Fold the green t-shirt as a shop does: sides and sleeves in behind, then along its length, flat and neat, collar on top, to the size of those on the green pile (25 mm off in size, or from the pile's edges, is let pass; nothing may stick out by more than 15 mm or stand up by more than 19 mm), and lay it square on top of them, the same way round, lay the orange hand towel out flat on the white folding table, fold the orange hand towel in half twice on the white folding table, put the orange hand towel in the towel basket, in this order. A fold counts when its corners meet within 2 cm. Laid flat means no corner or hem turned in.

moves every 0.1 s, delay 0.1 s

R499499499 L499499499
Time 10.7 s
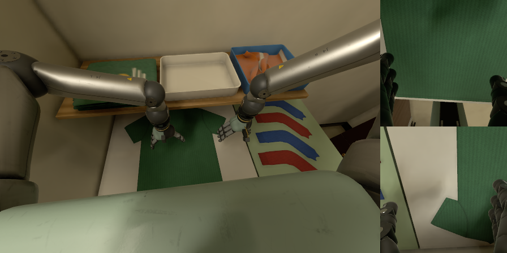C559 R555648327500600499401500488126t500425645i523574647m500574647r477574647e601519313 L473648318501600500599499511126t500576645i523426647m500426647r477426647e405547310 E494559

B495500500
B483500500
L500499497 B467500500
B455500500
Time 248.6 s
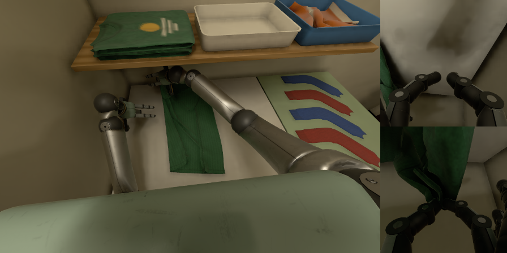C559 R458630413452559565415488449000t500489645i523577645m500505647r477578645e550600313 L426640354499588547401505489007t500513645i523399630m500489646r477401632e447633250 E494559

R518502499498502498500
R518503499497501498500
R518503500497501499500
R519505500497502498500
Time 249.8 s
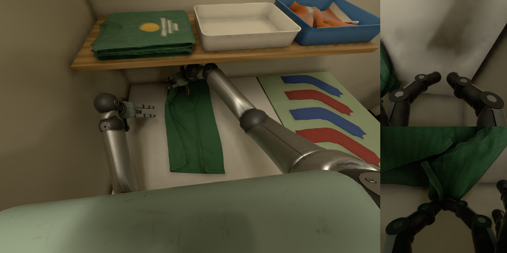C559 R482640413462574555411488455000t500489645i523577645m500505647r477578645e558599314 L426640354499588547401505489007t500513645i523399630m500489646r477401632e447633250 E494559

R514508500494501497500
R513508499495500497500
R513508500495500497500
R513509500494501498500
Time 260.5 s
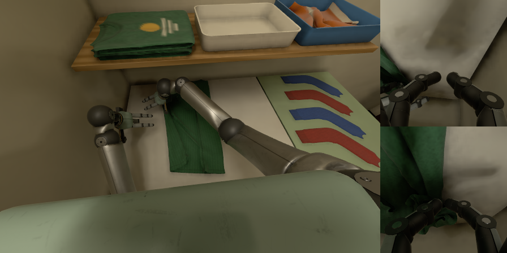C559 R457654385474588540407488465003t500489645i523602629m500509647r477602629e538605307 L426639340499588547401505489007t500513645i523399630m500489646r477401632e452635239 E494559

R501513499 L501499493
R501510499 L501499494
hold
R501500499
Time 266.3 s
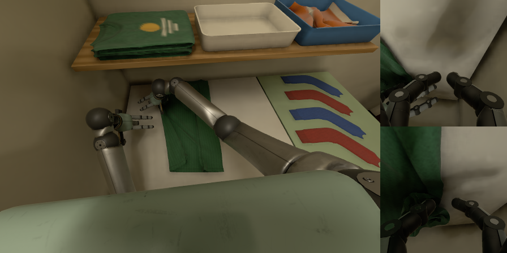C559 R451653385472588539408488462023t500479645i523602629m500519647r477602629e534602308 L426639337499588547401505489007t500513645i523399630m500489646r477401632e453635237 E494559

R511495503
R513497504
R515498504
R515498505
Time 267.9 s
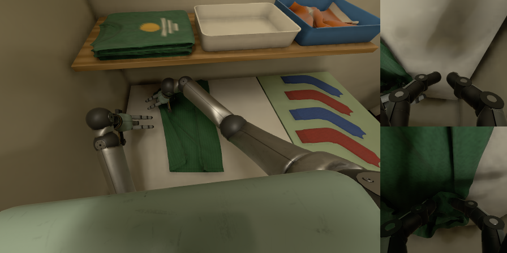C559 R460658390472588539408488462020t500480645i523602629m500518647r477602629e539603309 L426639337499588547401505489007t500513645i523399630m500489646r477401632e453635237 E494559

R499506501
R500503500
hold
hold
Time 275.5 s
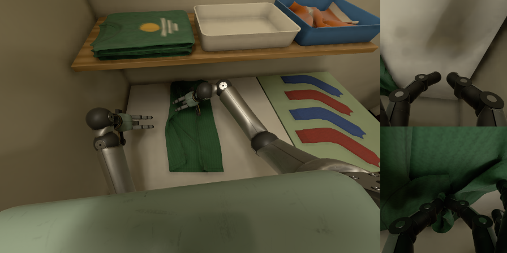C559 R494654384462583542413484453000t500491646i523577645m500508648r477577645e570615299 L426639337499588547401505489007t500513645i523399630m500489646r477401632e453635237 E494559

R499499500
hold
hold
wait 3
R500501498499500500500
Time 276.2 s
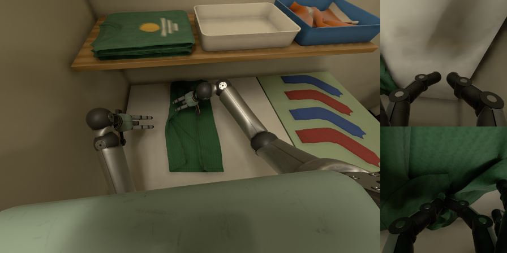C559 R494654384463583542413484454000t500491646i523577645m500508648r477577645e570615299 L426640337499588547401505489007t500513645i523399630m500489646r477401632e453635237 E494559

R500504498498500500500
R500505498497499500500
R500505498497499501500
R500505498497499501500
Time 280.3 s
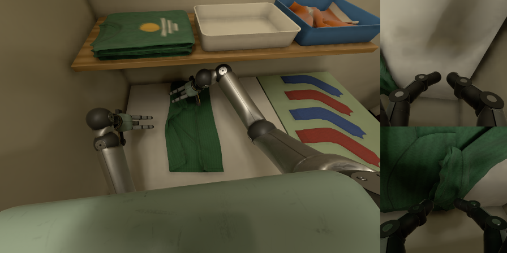C559 R495643393467583544411488456027t500477645i523603629m500521646r477601630e566607307 L426640337499588547401505489007t500513645i523399630m500489646r477401632e453635237 E494559

hold
hold
R499501505499501500500t500502500m500499500r500501499
R497503511t500503499i500499501m500496499
R496504515499501499500t500509497i500496504m500488496r500499501
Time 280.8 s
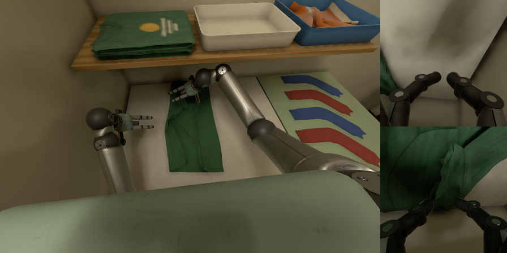C559 R495643395467584544411487457026t500477645i523603629m500521646r477601630e566607308 L426639337499588547401505489007t500513645i523399630m500489646r477401632e453635237 E494559

R496504515498502499500t500501500i500500501m500499500r500502498
R496504516t500505499i500498502m500493498r500500499
R496505517498501500500t500497501i500501499m500505502r500502498
R496505517498502500500t500498501r500503497
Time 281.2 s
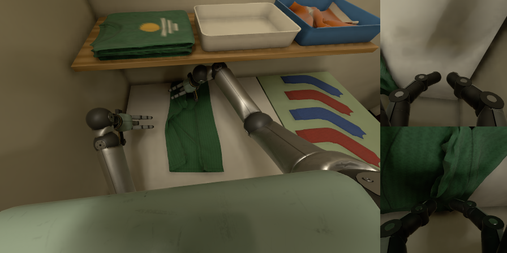C559 R493646402469585542410487459015t500482644i523601631m500514645r477600632e562602312 L426639337499588547401505489007t500513645i523399630m500489646r477401632e453635237 E494559

R495505518498502499500r500503498
R495505516498501499500i500502498
R496504515499501499500r500503497
R496504513499502500500r500502498
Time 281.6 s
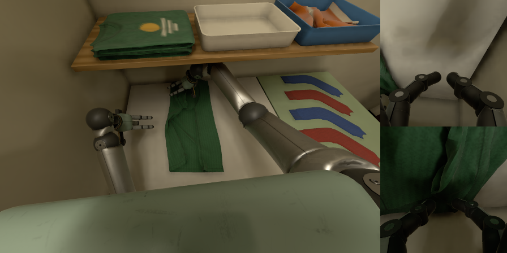C559 R491649410470587539409487461021t500480645i523601631m500519646r477601630e554594318 L426640337499588547401505489007t500513645i523399630m500489646r477401632e453635237 E494559

R497503512499502500500
R499501507i500503497
hold
hold
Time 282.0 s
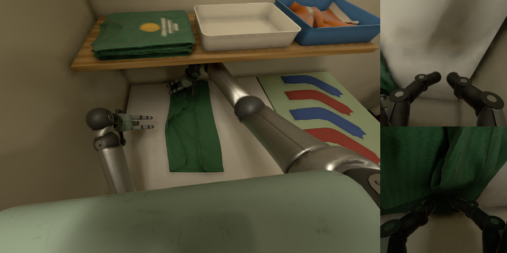C559 R490650414471587539408486463021t500480645i523601631m500519646r477602629e551590320 L426640337499588547401505489007t500513645i523399630m500489646r477401632e453635237 E494559

hold
R498500494t500501500i500502498m500499500
R496501490t500502499m500497499r500499500
R497503489t500507498i500499500m500491497r500496503
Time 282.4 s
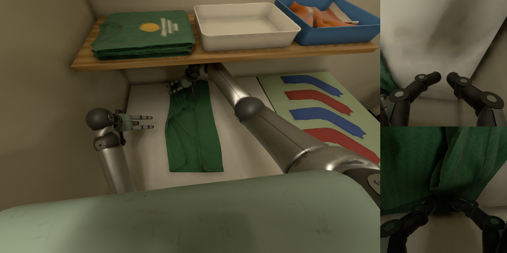C559 R489650413471587539408486463021t500480645i523600631m500518646r477602629e551591319 L426639337499588547401505489007t500513645i523399630m500489646r477401632e453635237 E494559

R497504490t500501500i500502498m500499500r500501500
R498506493t500504499i500502498m500494499r500499501
R499508496t500498501m500504502r500502498
R500510498t500498501i500504496r500501499
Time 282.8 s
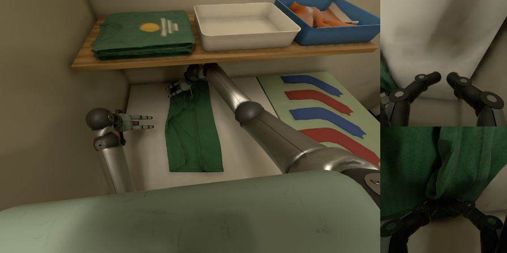C559 R488653410471587539408486463012t500483644i523598633m500513645r477601630e552595317 L426639337499588547401505489007t500513645i523399630m500489646r477401632e453635237 E494559

R500510498
R500510498
R500509499
R500505499i500506494
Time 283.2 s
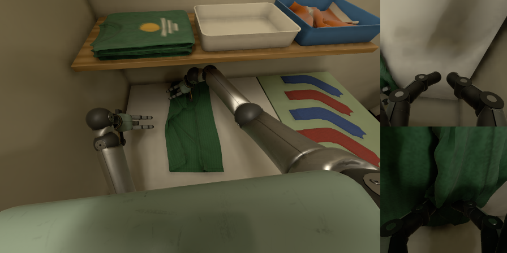C559 R488658410471587539408486463017t500482645i523598633m500517646r477603629e552595317 L426639337499588547401505489007t500513645i523399630m500489646r477401632e453635237 E494559

Rt500499500
hold
Ri500504496m500501500
Rt500501500m500499500
R500500499t500504500m500496500
Rt500505500
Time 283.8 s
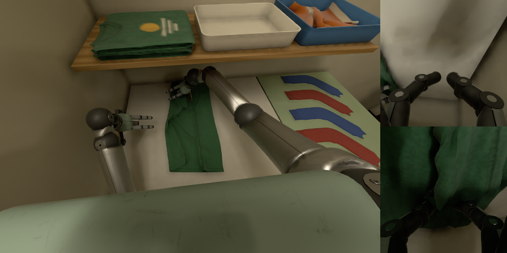C559 R488659410471587539408486463018t500481645i523599633m500517646r477603629e552596317 L426639337499588547401505489007t500513645i523399630m500489646r477401632e453635237 E494559

R500500499m500496500
Rt500505500m500495500
R500500499t500505500i500504496m500495500
Rt500505500m500495500
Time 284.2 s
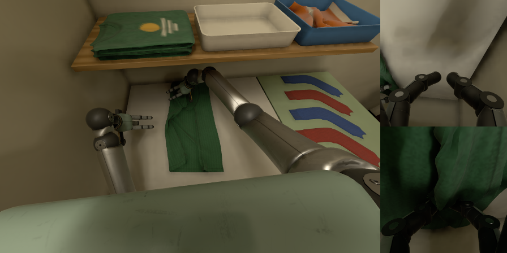C559 R488659410471587539408486463009t500486645i523598633m500512647r477603629e552596317 L426639337499588547401505489007t500513645i523399630m500489646r477401632e453635237 E494559

Rt500506500m500494500
R500500499t500506499m500494499
Rt500507499m500493499
Rt500507499m500493499
Rt500502499m500495499
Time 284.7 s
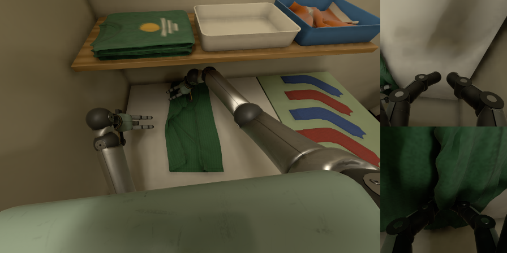C559 R488659410471587539408486463002t500489646i523598633m500509648r477603629e551596317 L426639337499588547401505489007t500513645i523399630m500489646r477401632e453635237 E494559

R500500499t500512494i500503497m500481491r500498502
Rt500525486i500501499m500464476r500496504
Rt500535477i500498502m500453460r500494505
Ri500496503m500453461r500494505
Ri500495504r500494505
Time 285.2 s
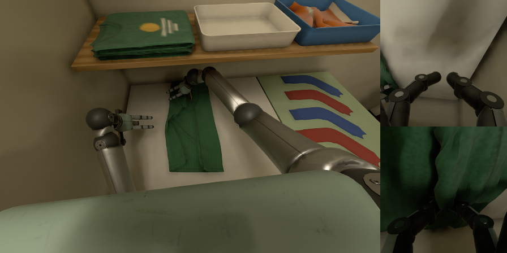C559 R488659410471587539408486463000t500491645i523596635m500507647r477598633e551595317 L426639337499588547401505489007t500513645i523399630m500489646r477401632e453635237 E494559

Ri500495504r500494505
Ri500495503r500493505
Ri500497502r500493505
hold
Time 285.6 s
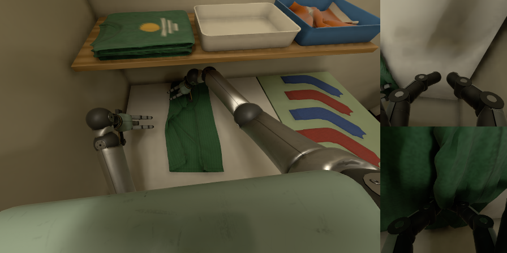C559 R488659410471587539408486463000t500491645i523588640m500507647r477591638e551595317 L426639337499588547401505489007t500513645i523399630m500489646r477401632e453635237 E494559

Ri500502499r500495503
Rr500497501
R500501499r500498501
Rr500497501
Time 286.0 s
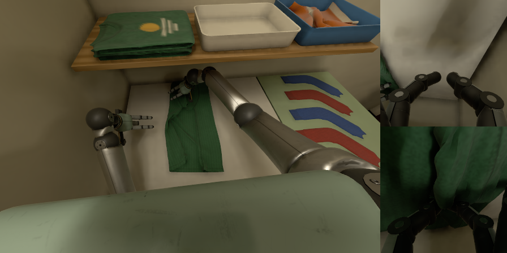C559 R488659410471587539408486463000t500491645i523588640m500507647r477586642e551595317 L426639337499588547401505489007t500513645i523399630m500489646r477401632e453635237 E494559

Rr500495502
R501500498
Rr500495502
Rr500496502
R500500499
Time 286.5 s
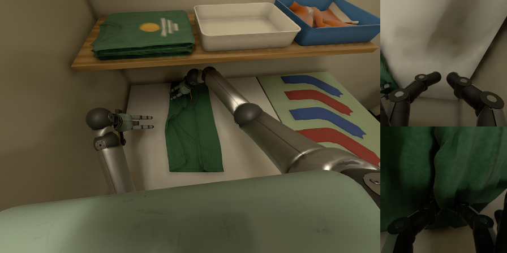C559 R488659410471587539408486463000t500491645i523589640m500507647r477578645e551595317 L426639337499588547401505489007t500513645i523399630m500489646r477401632e453635237 E494559

hold
R500499499
R501494499
R502489499
R503487499500500501500
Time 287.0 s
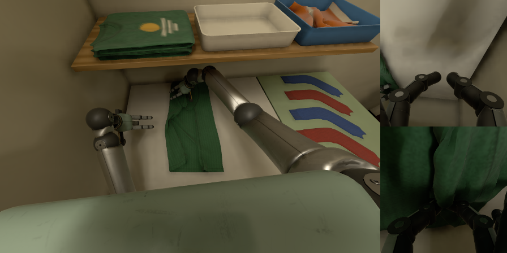C559 R488657410471587539408486463000t500491645i523589640m500507647r477577645e552595317 L426640337499588547401505489007t500513645i523399630m500489646r477401632e453635237 E494559

R504487499501499501500
R506490500
R507494500
R510496500500499500500
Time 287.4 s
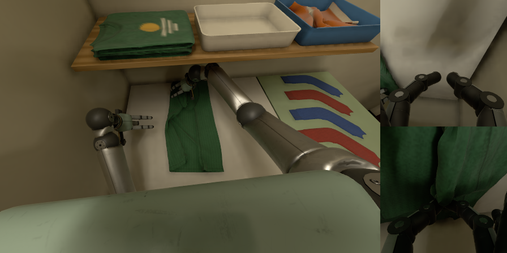C559 R490653410470587540409486462000t500491645i523589640m500507647r477577645e554595317 L426639337499588547401505489007t500513645i523399630m500489646r477401632e453635237 E494559

R513497500501499501500
R515498500501499501500
R516498500
R517498500500499500500
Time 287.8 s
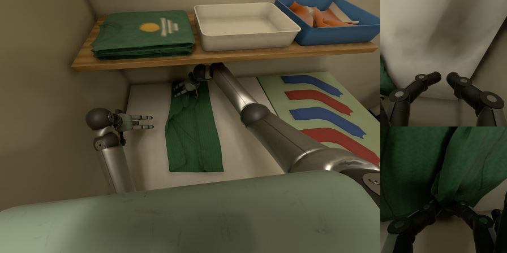C559 R496653411469586540409486461000t500491645i523589640m500507647r477577645e559596317 L426639337499588547401505489007t500513645i523399630m500489646r477401632e453635237 E494559

R517499500
R518499501501499500500
R517499500
R511499499
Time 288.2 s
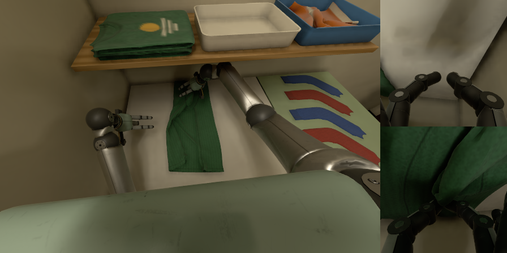C559 R504653411468586540410486459000t500491645i523589640m500507647r477577645e564597316 L426639337499588547401505489007t500513645i523399630m500489646r477401632e453635237 E494559

R504498499
hold
hold
hold
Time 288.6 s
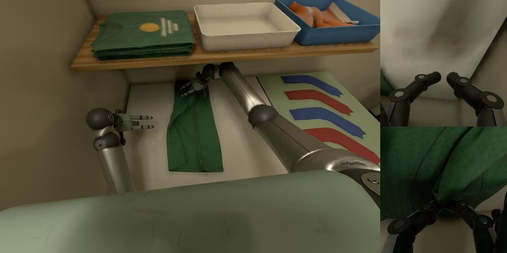C559 R505652411468586540410486459000t500491645i523589640m500507647r477577645e565597316 L426639337499588547401505489007t500513645i523399630m500489646r477401632e453635237 E494559

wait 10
R496494499501500501500
R491490498502500501500
R488488497503500501500
R487488497504501501500
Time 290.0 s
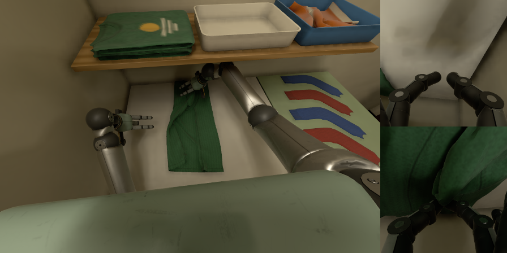C559 R502650411468585542410486459000t500491645i523589640m500507647r477577645e564597315 L426639337499588547401505489007t500513645i523399630m500489646r477401632e453635237 E494559

R486488497504501502500
R485489497503501502500
R485489497503500502500
R484489497504500501500
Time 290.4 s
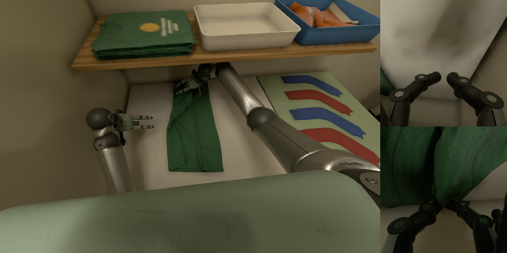C559 R496645410466582546410485460000t500491645i523589640m500507647r477577645e563599314 L426639337499588547401505489007t500513645i523399630m500489646r477401632e453635237 E494559

R483490497505501501500
R481490496505501502500
R480491496504500502500
R480492496504498502500
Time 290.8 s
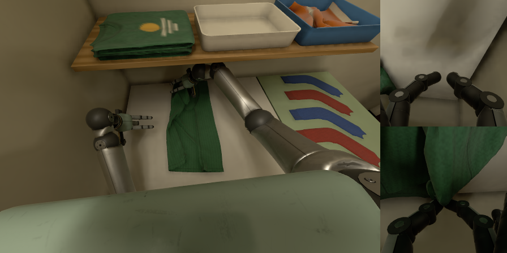C559 R488641409465578552410486459000t500491645i523589640m500507647r477577645e561601313 L426639337499588547401505489007t500513645i523399630m500489646r477401632e453635237 E494559

R479492497504498502500
R479493497504498502500
R479493496504498502500
R480495496504498502500
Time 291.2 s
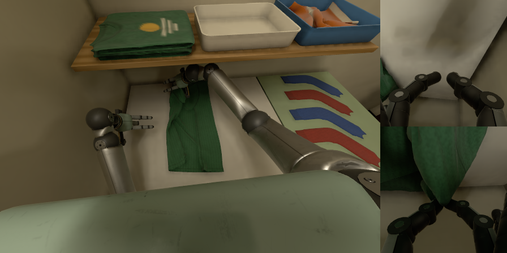C559 R480639409461574555411486456000t500491645i523589640m500507647r477577645e559601313 L426639337499588547401505489007t500513645i523399630m500489646r477401632e453635237 E494559

R480497496504498502500
R481498497503498502500
R482499497
R483501498500499500500
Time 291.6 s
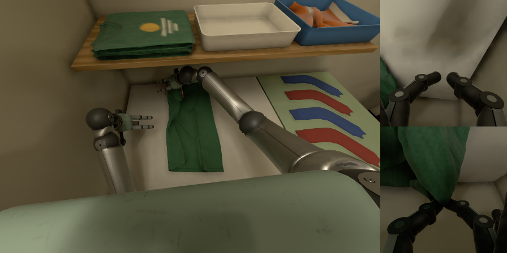C559 R471637408458570557413486453000t500491645i523589640m500507647r477577645e557602313 L426639337499588547401505489007t500513645i523399630m500489646r477401632e453635237 E494559

R484503497500498499500
R485504497
R486505497500499500500
R487505497499498500500
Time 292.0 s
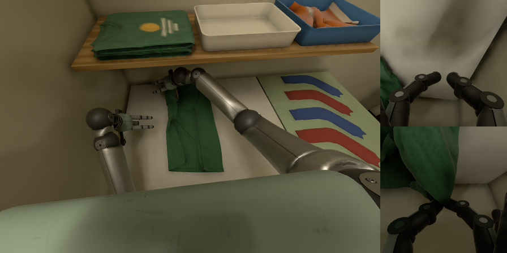C559 R464639407457571556414486451000t500491645i523589640m500507647r477577645e552600313 L426640337499588547401505489007t500513645i523399630m500489646r477401632e453635237 E494559

R493503499
R497500499
hold
hold
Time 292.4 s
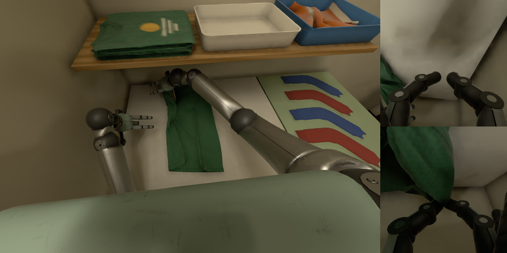C559 R460641406456571555415486450000t500491645i523589640m500507647r477577645e549599314 L426640337499588547401505489007t500513645i523399630m500489646r477401632e453635237 E494559

hold
hold
R501499499
R502499499
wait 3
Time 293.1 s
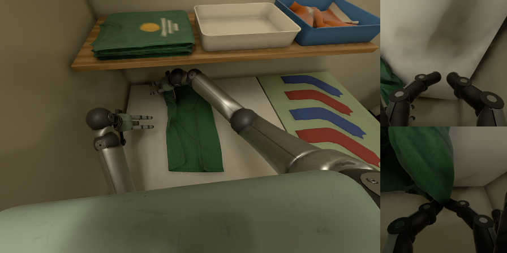C559 R461641407456571555415486450000t500491645i523589640m500507647r477577645e549599314 L426639337499588547401505489007t500513645i523399630m500489646r477401632e453635237 E494559

R507499499
R513499500499501499500
R517499501
R517499501499501500500
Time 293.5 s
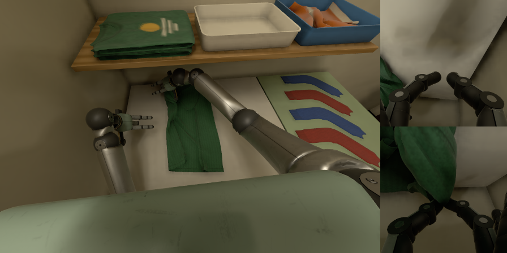C559 R465641407457572555414486451000t500491645i523589640m500507647r477577645e552600314 L426639337499588547401505489007t500513645i523399630m500489646r477401632e453635237 E494559

R519500500499502500500
R519499500499502499500
R520500501497502498500
R519503501495502498500
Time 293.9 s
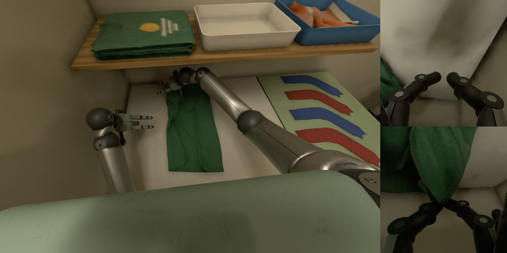C559 R472641407459573554413486453000t500491645i523589640m500507647r477577645e555601313 L426639337499588547401505489007t500513645i523399630m500489646r477401632e453635237 E494559

R519506502495502497500
R519509502495502497500
R518511502494502497500
R515512501494502497500
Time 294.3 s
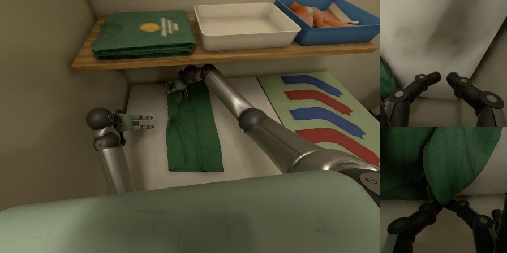C559 R481645409465580549411486458000t500491645i523589640m500507647r477577645e556599315 L426639337499588547401505489007t500513645i523399630m500489646r477401632e453635237 E494559

R512512500494502497500
R510512500494502497500
R507512501495502498500
R506511501495502498500
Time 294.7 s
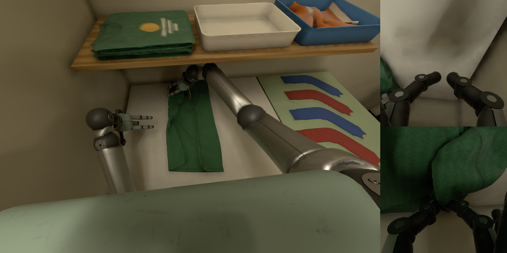C559 R486650409469585543409486461000t500491645i523589640m500507647r477577645e555597316 L426639337499588547401505489007t500513645i523399630m500489646r477401632e453635237 E494559

R504507499
R501501499
hold
hold
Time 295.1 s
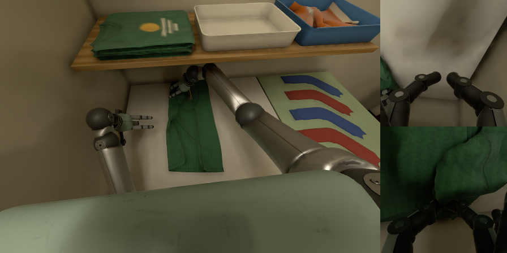C559 R487653409470587540408486463000t500491645i523589640m500507647r477577645e553595317 L426639337499588547401505489007t500513645i523399630m500489646r477401632e453635237 E494559

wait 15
R502502499
R503505499499500500500
R504506499
R503506500499499501500
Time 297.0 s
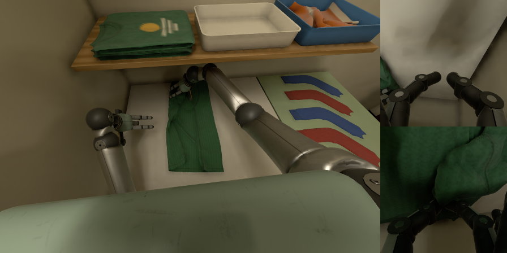C559 R488655410470587540408486463000t500491645i523589640m500507647r477577645e553595317 L426639337499588547401505489007t500513645i523399630m500489646r477401632e453635237 E494559

R504507500
R503505500499500500500
R502503499
hold
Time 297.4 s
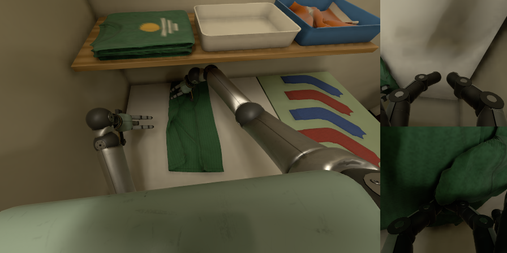C559 R489658410470587538409485462000t500491645i523589640m500507647r477577645e552595317 L426639337499588547401505489007t500513645i523399630m500489646r477401632e453635237 E494559

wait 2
Rt500530481i500501499m500457467r500503499
Rt500514491i500505496m500476485r500512494
Rt500494498i500512491m500503497r500517490
Rt500487500i500512491m500513500r500516490
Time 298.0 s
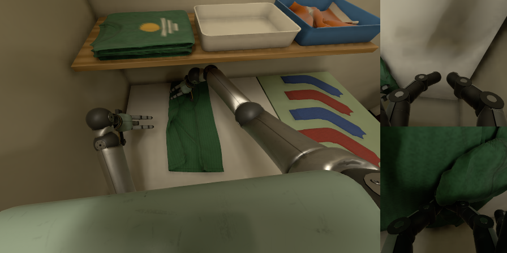C559 R489658410470587538409485463000t500490644i523593637m500508646r477587641e552595317 L426639337499588547401505489007t500513645i523399630m500489646r477401632e453635237 E494559

Rt500485500i500509493m500516500r500513491
Ri500505496m500517501r500511492
Rt500494500m500509500
Rt500499500m500502500
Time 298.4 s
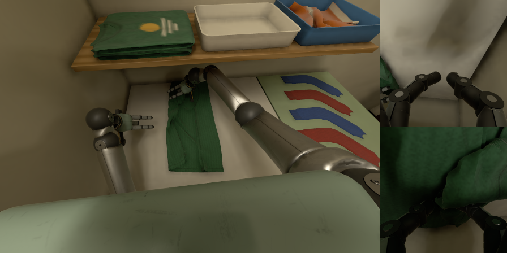C559 R489658410470587538409485463028t500477645i523602630m500522646r477601631e552595317 L426639337499588547401505489007t500513645i523399630m500489646r477401632e453635237 E494559

Rt500501500m500498500
Rt500510497i500498502m500485496r500499500
Rt500518494i500495505m500474490r500497503
Rt500520492i500494505m500471487r500494505
Rt500513496i500493505m500485494r500494505
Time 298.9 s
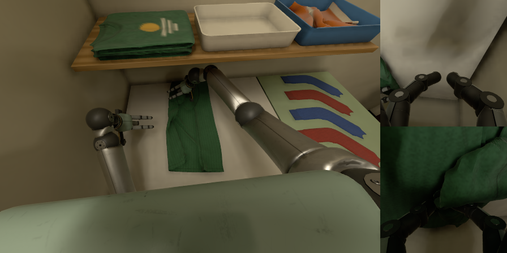C559 R489658410470587538409485463003t500486642i523600632m500507641r477598634e552595317 L426639337499588547401505489007t500513645i523399630m500489646r477401632e453635237 E494559

Rt500506499i500494505m500496500r500493505
Rt500503500i500493505m500500502r500494504
Rt500501501i500493504m500502503
Rt500500501i500494504m500503502
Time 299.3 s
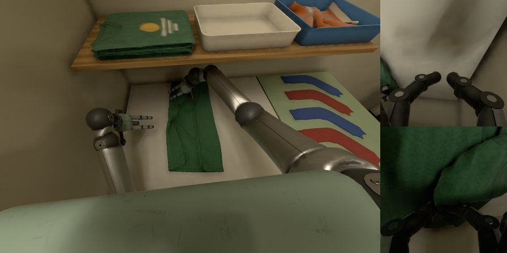C559 R489658410470587538409485463001t500488642i523594637m500507642r477589640e552595317 L426639337499588547401505489007t500513645i523399630m500489646r477401632e453635237 E494559

Ri500496502m500503502r500505497
Rt500499501r500508495
Ri500501499m500503502r500509494
Rt500499501i500505497r500508494
